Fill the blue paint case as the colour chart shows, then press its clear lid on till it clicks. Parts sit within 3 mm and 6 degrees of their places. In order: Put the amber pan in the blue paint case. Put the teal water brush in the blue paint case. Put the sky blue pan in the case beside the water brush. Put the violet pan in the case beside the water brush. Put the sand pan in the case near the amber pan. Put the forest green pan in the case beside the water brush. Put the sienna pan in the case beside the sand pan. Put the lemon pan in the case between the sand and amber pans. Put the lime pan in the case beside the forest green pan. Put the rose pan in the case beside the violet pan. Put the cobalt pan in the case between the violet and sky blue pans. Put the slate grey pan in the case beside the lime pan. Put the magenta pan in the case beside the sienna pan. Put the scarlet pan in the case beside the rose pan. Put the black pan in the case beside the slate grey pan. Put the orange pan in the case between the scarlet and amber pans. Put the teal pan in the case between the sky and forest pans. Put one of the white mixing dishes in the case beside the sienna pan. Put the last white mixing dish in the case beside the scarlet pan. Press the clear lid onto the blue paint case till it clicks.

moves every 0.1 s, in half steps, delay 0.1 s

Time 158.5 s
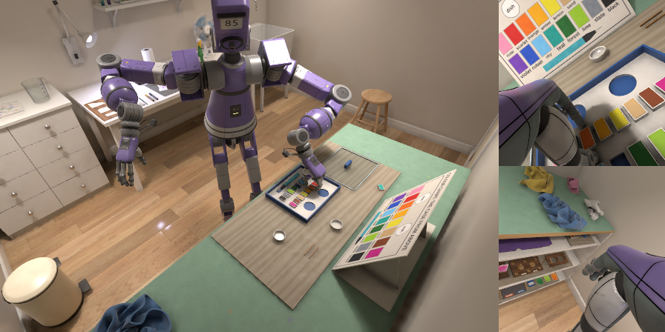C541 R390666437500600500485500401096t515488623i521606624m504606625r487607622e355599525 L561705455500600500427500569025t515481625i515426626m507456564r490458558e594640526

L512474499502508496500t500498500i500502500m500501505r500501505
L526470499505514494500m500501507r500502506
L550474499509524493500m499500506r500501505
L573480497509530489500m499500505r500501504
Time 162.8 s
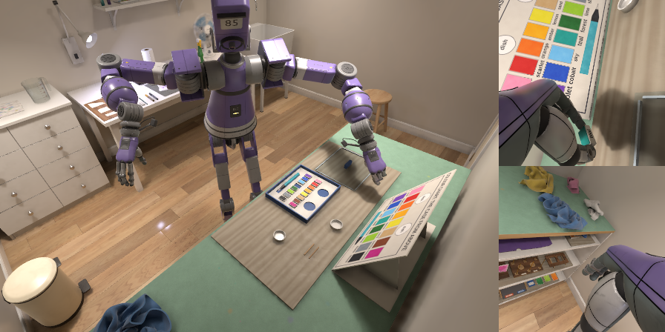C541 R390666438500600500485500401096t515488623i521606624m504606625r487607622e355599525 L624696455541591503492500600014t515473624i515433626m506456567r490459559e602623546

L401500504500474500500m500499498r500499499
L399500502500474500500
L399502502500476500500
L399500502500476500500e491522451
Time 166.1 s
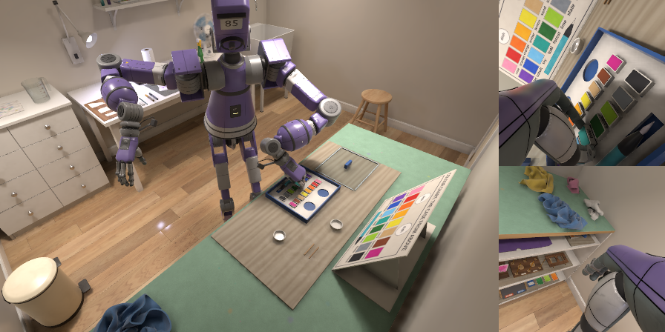C541 R390666437500600500485500401096t515488623i521606624m504606625r487607622e355599525 L546705458528591529428500570014t515473624i515433626m506455564r490458558e577643500

Lt500501500i500499500
Lt500501500i500498500
Lt500502500i500498500
Lt500503500i500497500
Lt500504500i500496500
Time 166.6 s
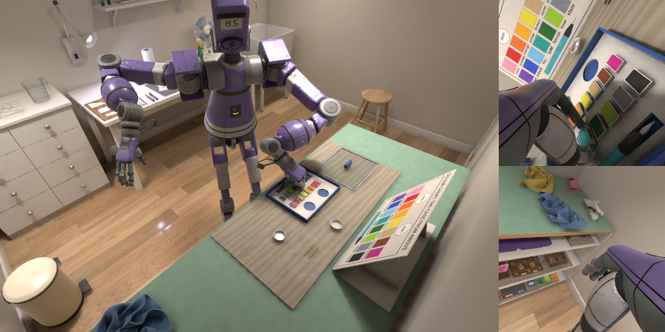C541 R390666437500600500485500401096t515488623i521606624m504606625r487607622e355599525 L546705458529591529428500569016t515475624i515431626m506455564r490458558e577643500

Lt501504500
Li500496500
Lt501503500
L500498500i500497500
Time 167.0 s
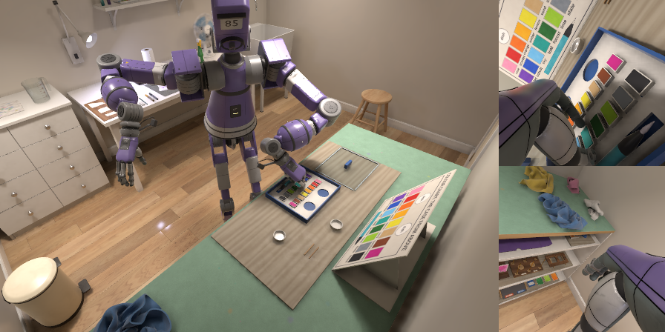C541 R390666437500600500485500401096t515488623i521606624m504606625r487607622e355599525 L546705458529591529428500569021t514478624i515429625m506455564r490458558e577643500

L500488500e501484492
L500476500t501500500i501500500m500500502r500500501e503468486
L500468498t500499500i500502500m500501505r500501504e504460484
L500470500t500498500m500500506r500501506e503462486
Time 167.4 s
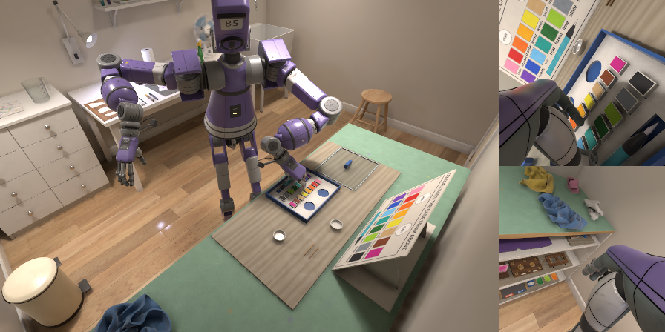C541 R390666437500600500485500401096t515488623i521606624m504606625r487607622e355599525 L546702458529591529428500570024t515480624i515426625m506455565r490458558e578639498

L500482500m500500506r500501506
Lm500500505r500501504
Lm500500502r500500503
Lm500500502
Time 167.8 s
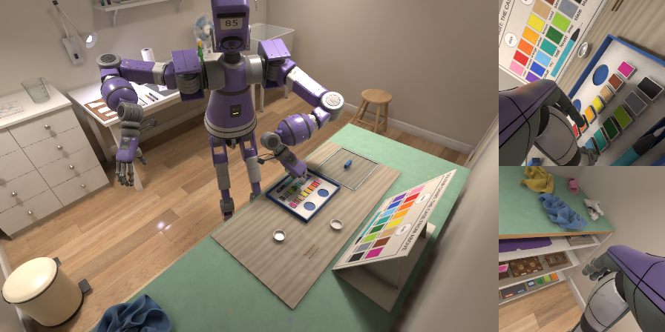C541 R390666437500600500485500401096t515488623i521606624m504606625r487607622e355599525 L546698458529591529428500570021t515478624i515428625m506456573r490460565e578634497

L500500498t500503500i500497500
L505498488498506502500t500508500i500492500e506482499
L514496475495512506500e516466502
L526494456491518511500t500506500e525464514
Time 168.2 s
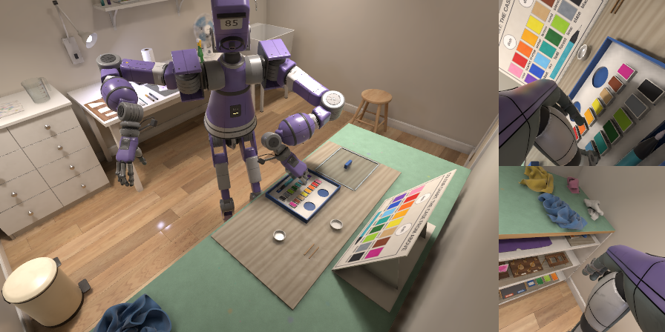C541 R390666437500600500485500401096t515488623i521606624m504606625r487607622e355599525 L547698456528592527430500572028t515483624i515423625m506456574r490459566e579633497

L536496441489522513500e530472525
L546494422488524515500e531482531
L553494411488524517500
L558492405488524517500
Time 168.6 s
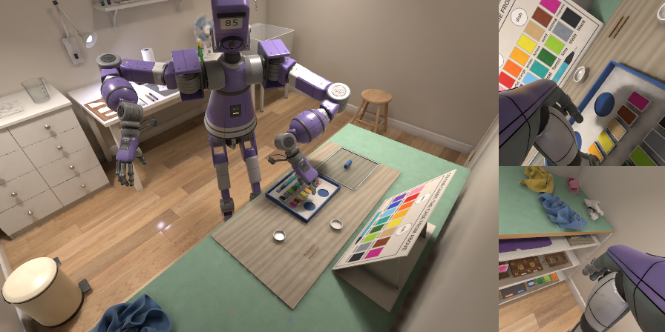C541 R390666438500600500485500401096t515488623i521606624m504606625r487607622e355599525 L555697442522596517442499582034t515487624i515420625m506456574r490459566e584627501

L556492405488524515500
L558496403488526517500
L556500405490526517500e498494496
L553502415492524517500
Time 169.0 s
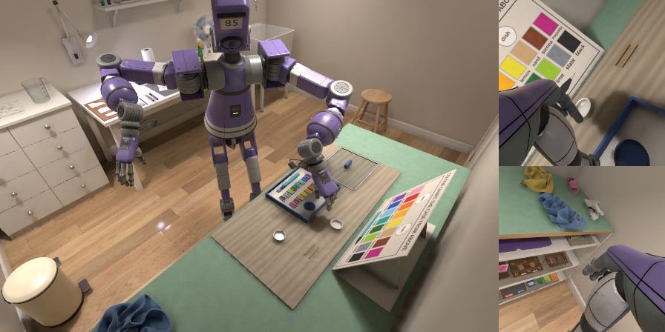C541 R390666437500600500485500401096t515488623i521606624m504606625r487607622e355599525 L567697421512599507458499591034t515487624i515420625m506456574r490459566e587626504

L541504430492522517500
L533510447492520515500
L521512466493516511500
L510512481
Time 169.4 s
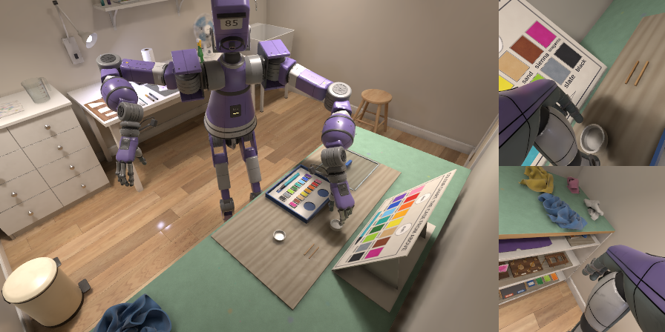C541 R390666437500600500485500401096t515488623i521606624m504606625r487607622e355599525 L575698408502600501473499596034t515487624i515420625m506456574r490459566e585626501

L503512494
hold
hold
hold
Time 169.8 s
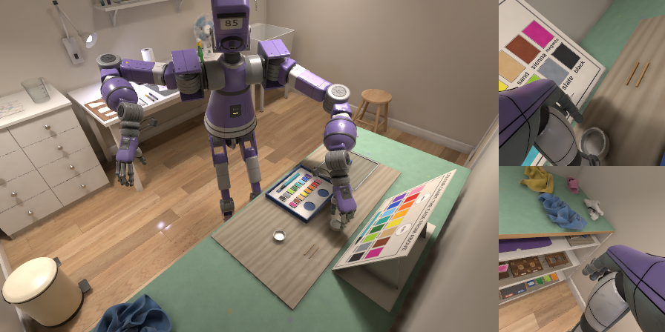C541 R390666437500600500485500401096t515488623i521606624m504606625r487607622e355599525 L576700406500600500475500597034t515487624i515420625m506456574r490459566e584628500

hold
L502516500
L502530498
L502532498
L500522500
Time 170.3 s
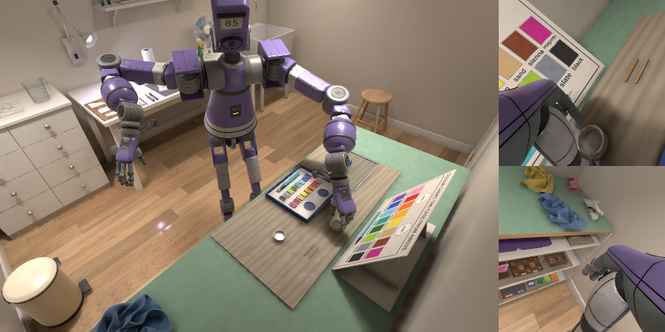C541 R390666438500600500485500401096t515488623i521606624m504606625r487607622e355599525 L576703406500600500475500597034t515487624i515420625m506456574r490459566e583630500

L500512502
L500504500
hold
hold
